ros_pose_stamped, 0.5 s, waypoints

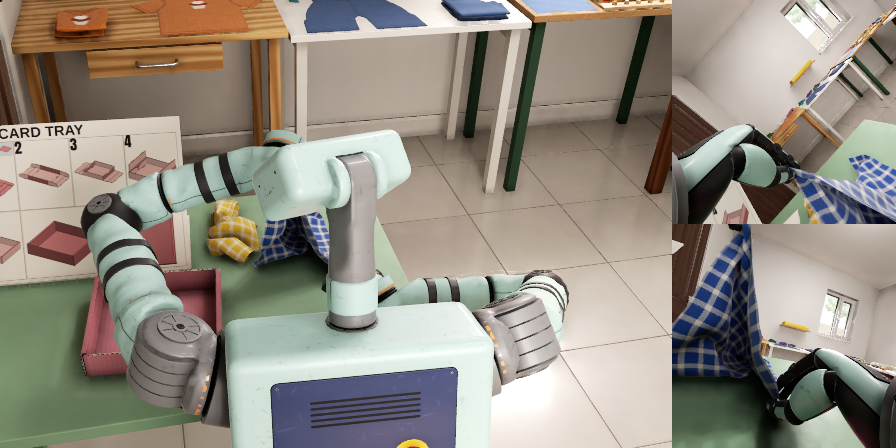R 565 -58 23, 61 42 -67, 79 -39 47, 8, tips 13 27 104, 18 47 106, 3 48 105. L 599 43 232, 43 0 -90, -90 -1 -43, 0, tips 12 -38 104, 21 -39 105, 3 -38 105. Base. Camera -636 157 972, 81 -14 -57, -16 -99 3
right_pose: {position: {x: 0.5648, y: -0.0578, z: 0.0226}, orientation: {x: 0.730, y: 0.551, z: 0.403, w: 0.019}}
right_gripper: {position: 0.0084}
right_thumb: {thumb_x: 0.0130, thumb_y: 0.0266, thumb_z: 0.1042}
right_index: {index_x: 0.0177, index_y: 0.0474, index_z: 0.1056}
right_middle: {middle_x: 0.0034, middle_y: 0.0479, middle_z: 0.1054}
left_pose: {position: {x: 0.5989, y: 0.0429, z: 0.2318}, orientation: {x: -0.694, y: 0.685, z: -0.156, w: 0.155}}
left_gripper: {position: 0.0000}
left_thumb: {thumb_x: 0.0118, thumb_y: -0.0382, thumb_z: 0.1039}
left_index: {index_x: 0.0206, index_y: -0.0392, index_z: 0.1046}
left_middle: {middle_x: 0.0034, middle_y: -0.0378, middle_z: 0.1045}
base: {forward: 0.0000, left: 0.0000, turn_left: 0.000}

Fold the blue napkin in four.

right_pose: {position: {x: 0.5649, y: -0.0577, z: 0.0226}, orientation: {x: 0.730, y: 0.551, z: 0.403, w: 0.019}}
right_gripper: {position: 0.0000}
right_thumb: {thumb_x: 0.0131, thumb_y: 0.0340, thumb_z: 0.1043}
right_index: {index_x: 0.0178, index_y: 0.0381, index_z: 0.1039}
right_middle: {middle_x: 0.0034, middle_y: 0.0374, middle_z: 0.1046}
left_pose: {position: {x: 0.5989, y: 0.0427, z: 0.2319}, orientation: {x: -0.694, y: 0.685, z: -0.156, w: 0.155}}
left_thumb: {thumb_x: 0.0140, thumb_y: -0.0513, thumb_z: 0.0985}
left_index: {index_x: 0.0163, index_y: -0.0300, index_z: 0.1006}
left_middle: {middle_x: 0.0039, middle_y: -0.0340, middle_z: 0.1023}
